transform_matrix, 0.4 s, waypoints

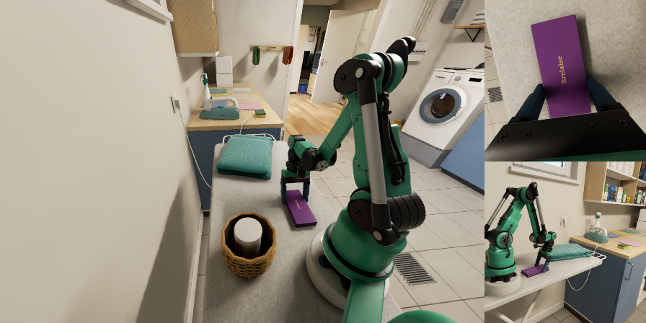R 167 -125 896, -26 26 -93, 70 71 0, 59. Camera 56 271 1288, 53 -64 -56, -77 -63 0
matrix: -0.663 0.701 -0.262 0.167 0.651 0.713 0.261 -0.125 0.370 0.003 -0.929 0.896; gripper: 0.059

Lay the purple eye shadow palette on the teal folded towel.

matrix: -0.288 0.951 -0.113 0.204 0.884 0.309 0.352 -0.141 0.369 0.002 -0.929 0.962; gripper: 0.050
